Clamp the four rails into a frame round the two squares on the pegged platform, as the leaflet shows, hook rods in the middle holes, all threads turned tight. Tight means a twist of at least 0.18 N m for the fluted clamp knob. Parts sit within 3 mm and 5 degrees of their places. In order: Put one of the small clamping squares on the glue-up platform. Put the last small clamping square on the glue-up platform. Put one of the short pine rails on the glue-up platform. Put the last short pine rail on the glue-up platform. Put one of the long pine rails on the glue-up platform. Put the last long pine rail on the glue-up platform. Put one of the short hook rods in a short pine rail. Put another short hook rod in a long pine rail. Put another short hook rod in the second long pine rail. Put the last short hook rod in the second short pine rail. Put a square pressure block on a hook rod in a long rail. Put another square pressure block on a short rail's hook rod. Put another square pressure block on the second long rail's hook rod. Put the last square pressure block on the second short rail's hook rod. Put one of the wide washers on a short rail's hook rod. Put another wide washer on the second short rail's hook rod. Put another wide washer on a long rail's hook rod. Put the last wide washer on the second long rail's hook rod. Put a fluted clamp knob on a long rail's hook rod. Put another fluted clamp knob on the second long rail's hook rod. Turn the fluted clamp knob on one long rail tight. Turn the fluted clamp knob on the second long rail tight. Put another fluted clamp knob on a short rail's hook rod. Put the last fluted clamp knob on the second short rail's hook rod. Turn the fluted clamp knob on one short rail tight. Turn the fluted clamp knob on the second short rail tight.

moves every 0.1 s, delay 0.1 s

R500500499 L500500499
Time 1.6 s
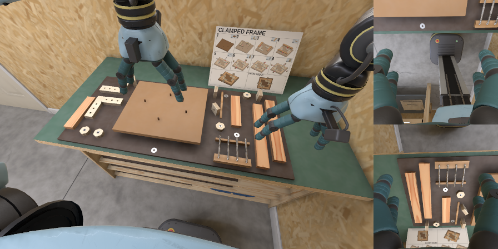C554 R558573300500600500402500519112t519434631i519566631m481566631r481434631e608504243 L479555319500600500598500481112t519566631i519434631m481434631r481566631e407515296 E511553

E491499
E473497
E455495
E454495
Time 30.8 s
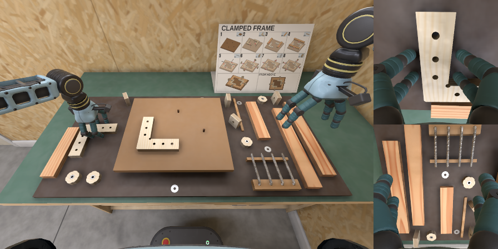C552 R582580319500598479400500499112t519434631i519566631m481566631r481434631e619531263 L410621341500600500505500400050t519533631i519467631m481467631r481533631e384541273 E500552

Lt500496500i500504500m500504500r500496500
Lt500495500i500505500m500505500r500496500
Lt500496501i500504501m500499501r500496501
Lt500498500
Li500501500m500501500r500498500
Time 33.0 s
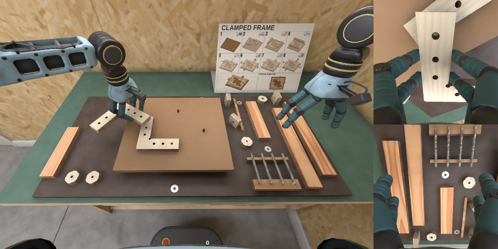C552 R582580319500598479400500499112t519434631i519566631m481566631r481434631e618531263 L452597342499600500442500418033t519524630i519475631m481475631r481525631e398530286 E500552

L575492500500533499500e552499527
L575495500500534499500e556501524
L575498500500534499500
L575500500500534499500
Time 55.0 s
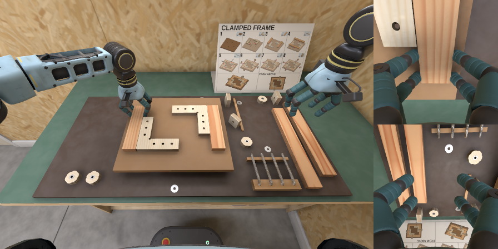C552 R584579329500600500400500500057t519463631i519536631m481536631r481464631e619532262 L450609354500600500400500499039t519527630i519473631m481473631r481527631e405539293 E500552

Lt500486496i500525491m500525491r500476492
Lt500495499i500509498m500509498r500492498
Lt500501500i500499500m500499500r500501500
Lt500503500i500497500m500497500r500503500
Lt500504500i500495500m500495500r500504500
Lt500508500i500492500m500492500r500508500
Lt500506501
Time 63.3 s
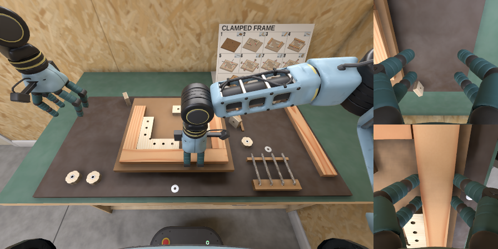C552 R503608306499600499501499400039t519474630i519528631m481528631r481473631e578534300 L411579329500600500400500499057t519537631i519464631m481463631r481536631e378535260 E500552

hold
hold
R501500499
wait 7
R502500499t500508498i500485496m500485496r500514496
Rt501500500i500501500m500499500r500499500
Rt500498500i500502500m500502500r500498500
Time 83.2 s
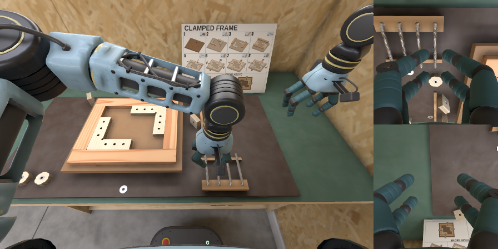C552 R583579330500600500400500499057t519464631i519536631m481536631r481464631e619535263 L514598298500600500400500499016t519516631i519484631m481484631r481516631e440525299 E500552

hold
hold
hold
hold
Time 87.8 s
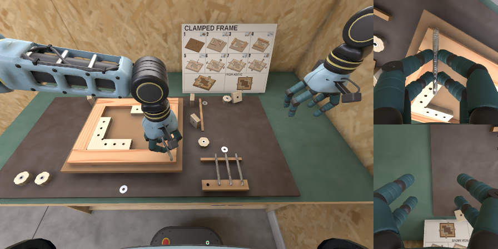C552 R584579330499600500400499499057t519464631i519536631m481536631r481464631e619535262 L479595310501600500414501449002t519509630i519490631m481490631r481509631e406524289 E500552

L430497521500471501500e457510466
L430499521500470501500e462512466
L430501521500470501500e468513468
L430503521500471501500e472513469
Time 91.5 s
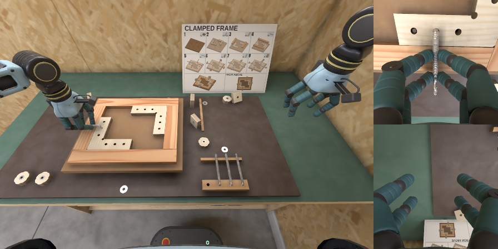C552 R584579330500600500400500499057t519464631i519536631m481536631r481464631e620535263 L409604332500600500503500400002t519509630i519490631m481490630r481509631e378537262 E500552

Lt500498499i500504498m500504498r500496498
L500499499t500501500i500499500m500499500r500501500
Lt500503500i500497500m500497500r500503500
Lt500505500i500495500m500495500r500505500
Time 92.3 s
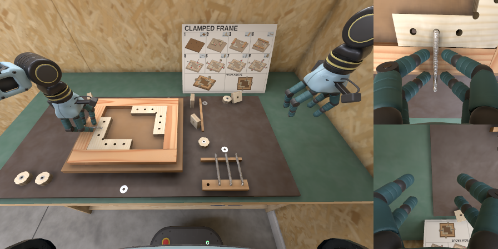C552 R584579330500600500400500499057t519464631i519536631m481536631r481464631e620535263 L409605332500600500503500400016t519516631i519484631m481484631r481515631e378537263 E500552

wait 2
L500497499
L500494499
L501486498
L503479498500501500500
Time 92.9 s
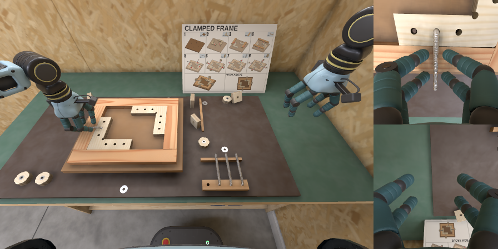C552 R584579330500600500400500499057t519464631i519536631m481536631r481464631e620535263 L409603332500600500503500400017t519517631i519483631m481483631r481516631e378537262 E500552

L511475496500504500500
L522475493500509501500
L538483488500515501500
L551492484500520500500e510489514
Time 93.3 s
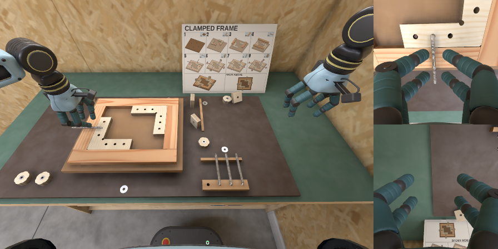C552 R584579330500600500400500499057t519464631i519536631m481536631r481464631e620535263 L414595331500600500496500400017t519517631i519483631m481483631r481516631e378535262 E500552

L561500480499524500500e513488519
L566505479499526499500e517488524
L569507478499527499500e522488529
L569508478500528499500e527489532
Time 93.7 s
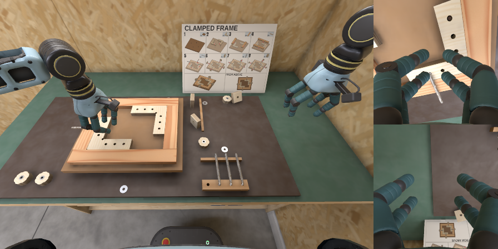C552 R584579330500600500400500499057t519464631i519536631m481536631r481464631e620535263 L436595324499600500468500405017t519517631i519483631m481483631r481516631e382531268 E500552

L570508477500528499500e531489534
L570508477500528499500e537491536
L570508477499528499500e541492536
L570508478499528499500e547495536
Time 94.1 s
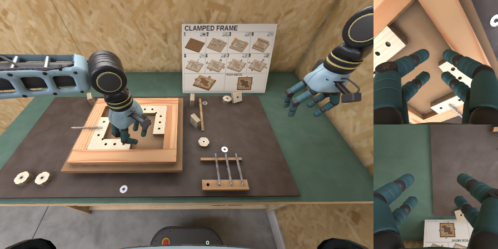C552 R584579330500600500400500499057t519464631i519536631m481536631r481464631e620535263 L460598317499600500438499422017t519517631i519483631m481483631r481516631e393527280 E500552

L570507478500528498500e552496533
L570508478500528498500
L570508478500528498500
L570508478500528499500
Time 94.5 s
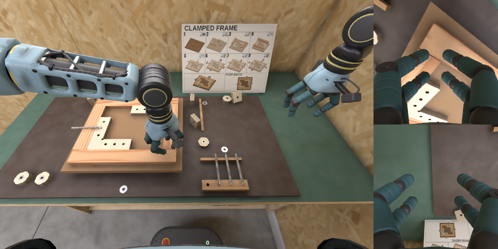C552 R584579330500600500400500499057t519464631i519536631m481536631r481464631e619535262 L485601310499600500415499447017t519517631i519483631m481483631r481516631e411525292 E500552

L570508478500527499500e564508518
L568507478500527498500e565509512
L563507479500525498500e560509506
L555506481500522498500
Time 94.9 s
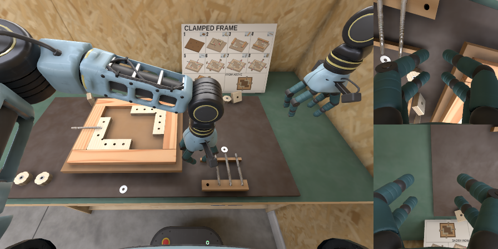C552 R583579330500600500400500499057t519464631i519536631m481536631r481464631e619535262 L509603303499600500402499478017t519517631i519483631m481483631r481516631e433527300 E500552

L540504486500516498500
L526503491500511499500
L513501495500506499500
hold
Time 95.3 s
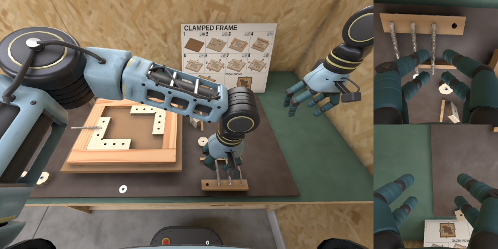C552 R583579330500600500400500499057t519464631i519536631m481536631r481464631e619535263 L523605299499600500400499497017t519517631i519483631m481483631r481516631e448530300 E500552

hold
L500500499
hold
hold
L499504499
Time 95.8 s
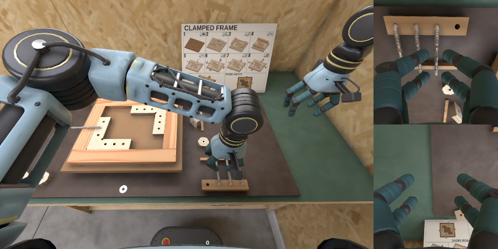C552 R583579330500600500400500499057t519464631i519536631m481536631r481464631e619535263 L524605298500600500400500498017t519517631i519483631m481483631r481516631e450531300 E500552

L498509499
L497518499
L498525499
L498527499
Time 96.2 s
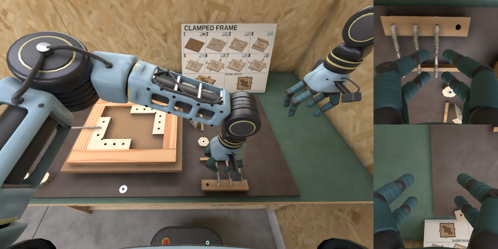C552 R583579330499600500400499499057t519464631i519536631m481536631r481464631e619535263 L524608298500600500400500498017t519517631i519483631m481483631r481516631e450532300 E500552

L498525499
L498518499e502507501
L499511499e502503500
hold
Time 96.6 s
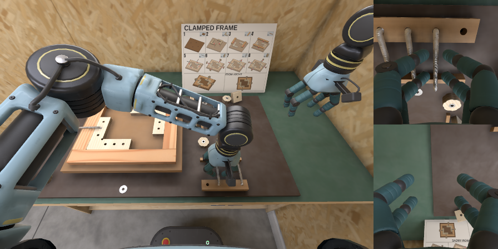C552 R583579330499600500400499499057t519464631i519536631m481536631r481464631e619535263 L523617298500600500400500498017t519517631i519483631m481483631r481516631e451537301 E500552

hold
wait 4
L498500499
hold
hold
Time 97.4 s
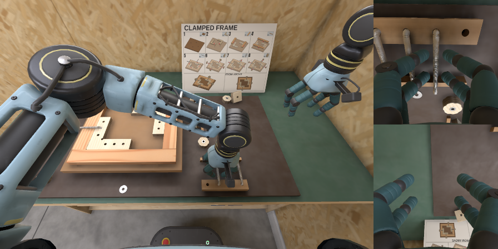C552 R583579330499600500400499499057t519464631i519536631m481536631r481464631e619535263 L523618298500600500400500498017t519517631i519483631m481483631r481516631e452537301 E500552

hold
Lt500496500i500505500m500504500r500495500
hold
L499499499t500496500i500505500
Lt500496500i500505500m500504500r500495500
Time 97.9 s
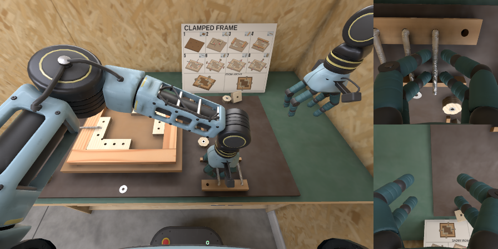C552 R583579330499600500400499499057t519464631i519536631m481536631r481464631e619535263 L523618298500600500400500498010t519513631i519487631m481486631r481513631e451537301 E500552

Lt500496500i500505500m500504500r500495500
Lt500496500i500505500r500495500
Lt500499500i500502499m500501500r500499499
Lt500496498i500508496m500506497r500493496
Lt500493496i500514493m500512494r500487493
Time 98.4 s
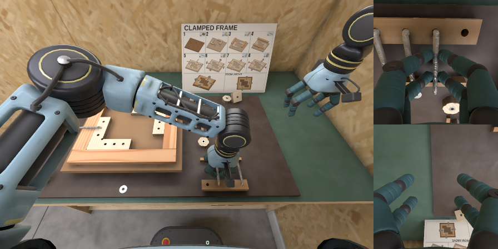C552 R583579330499600500400499499057t519464631i519536631m481536631r481464631e619535263 L523618298500600500400500498005t519510631i519489632m481488631r481510632e451537301 E500552

Lt500490495i500517491m500516492r500484492
Lm500514493
L499497498i500516492m500514494
L499494499
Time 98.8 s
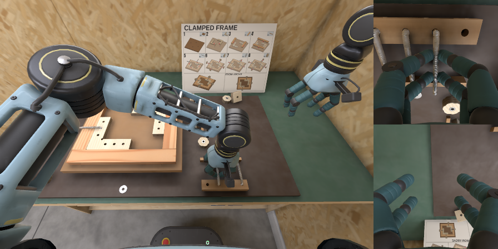C552 R583579330499600500400499499057t519464631i519536631m481536631r481464631e619535263 L523618298500600500400500498003t519509630i519491631m481490630r481509630e451537301 E500552

L497486500
L495477503
L488470511
L479467520
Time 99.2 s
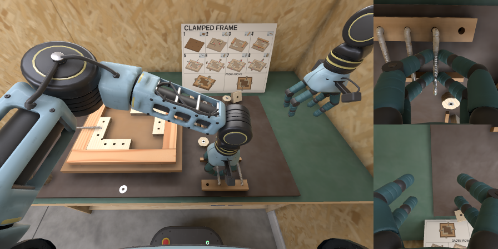C552 R583579330499600500400499499057t519464631i519536631m481536631r481464631e619535263 L523614299500600500400500498002t519509630i519491631m481490630r481509630e450535301 E500552

L468469532e466487500
L459473542e460490499
L453478548500501500500e458492497
L451481551
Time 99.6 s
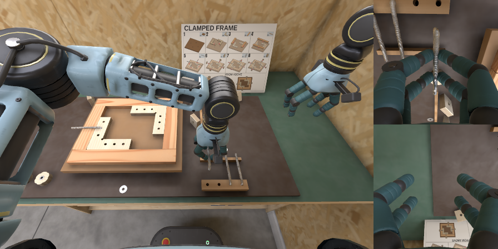C552 R583579330499600500400499499057t519464631i519536631m481536631r481464631e619535263 L513603309500600500400500498002t519509630i519491631m481490630r481509630e439531301 E500552

L450484551
L449487552
L448491553
L448494553e479505496
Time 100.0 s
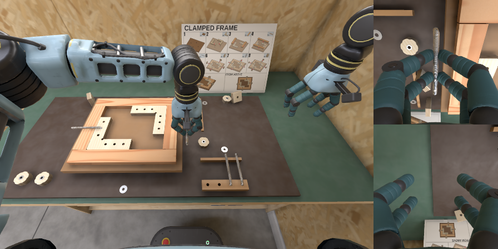C552 R583579330499600500400499499057t519464631i519536631m481536631r481464631e619535262 L496597327501600499400501499002t519509630i519491631m481490630r481509630e425530299 E500552

L448497554e485506497
L448500554501500500500e490508499
L448503554e496510501
L449506553
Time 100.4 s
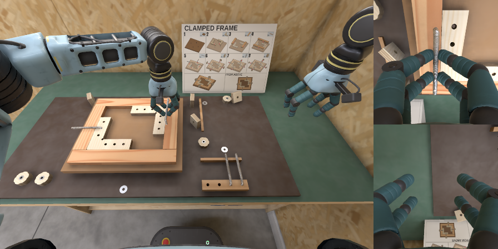C552 R584579330499600500400499499057t519464631i519536631m481536631r481464631e619535262 L478596346501600499400501499002t519509630i519491631m481490630r481509630e419532298 E500552

L453508548
L459508542
L469507531
L479505520
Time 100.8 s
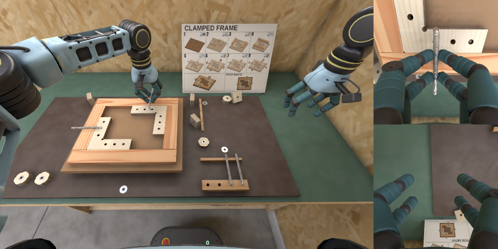C552 R584579329500600500400500499057t519464631i519536631m481536631r481464631e620535262 L463598362501600499400501499002t519509630i519491631m481490630r481509630e420537299 E500552

L489503510
hold
hold
L500499499
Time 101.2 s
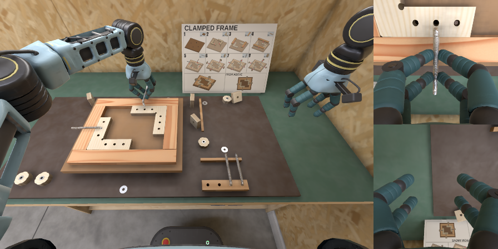C552 R584579329500600500400500499057t519464631i519536631m481536631r481464631e620535262 L456600369501600500400501499002t519509630i519491631m481490630r481509630e422539300 E500552

hold
hold
L499500497
L499500495
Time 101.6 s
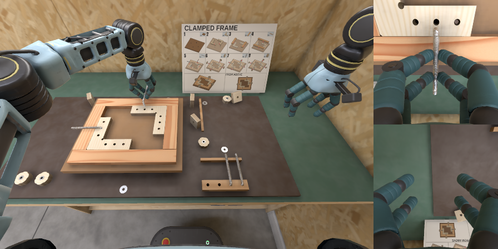C552 R584579329499600500400499499057t519464631i519536631m481536631r481464631e619535262 L456600370501600500400501499002t519509630i519491631m481490630r481509630e422539300 E500552

L499501494500499501500
L499501493
L499502494
L498503496500499500500
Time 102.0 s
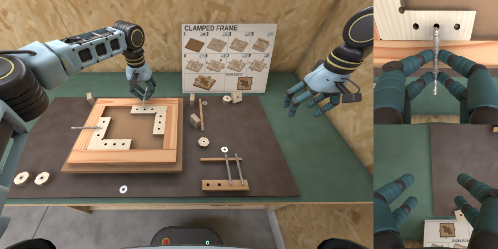C552 R584579329499600500400499499057t519464631i519536631m481536631r481464631e619535262 L456600368500600500400500498002t519509630i519491631m481490630r481509630e421539300 E500552

L498504497
L499505498
L499505498
L499505499
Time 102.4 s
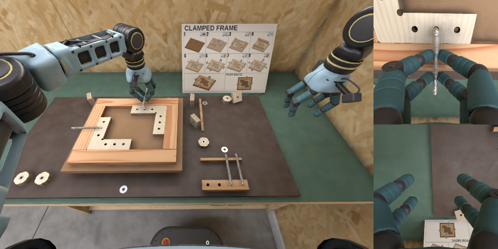C552 R584579329499600500400500499057t519464631i519536631m481536631r481464631e620535262 L456602367500600500400500498002t519509630i519491631m481490630r481509630e420540299 E500552

L499505499
L499505499
L499505498
L499505498t500494497i500512495m500511495r500489495
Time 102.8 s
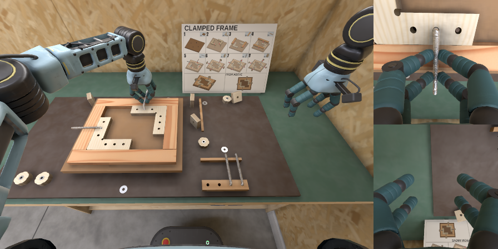C552 R584579329500600500400500499057t519464631i519536631m481536631r481464631e619535262 L455604367500600500400500498002t519509630i519491631m481490630r481509630e420541300 E500552

L499502498t500498499i500504498m500504498r500496498
L500499499t500501500i500499500m500499500r500501500
Lt500503500i500497500m500497500r500503500
Lt500504500i500496500m500496500r500504500
